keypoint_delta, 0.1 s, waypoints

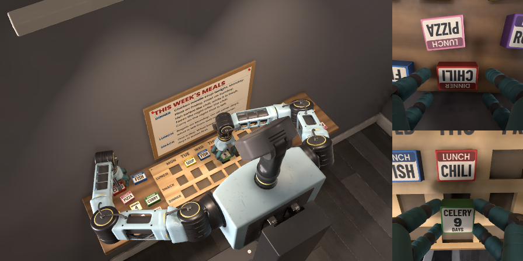R 90 1409 863, 3 100 -4, 87 -1 49, 36, tips 19 -26 130, 19 26 131, -19 26 131, -19 -26 131. L -377 1417 722, -2 100 3, -86 0 -51, 66, tips 19 42 131, 19 -41 131, -19 -41 131, -19 41 131. Base. Camera 1461, -2 82 58, 100 3 0

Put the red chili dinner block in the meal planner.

R500512500513500507487500493t500515495i500476491m500476491r500524491 L499510500498501498506499502t500500500i500500500m500500500r500500500 B500501500
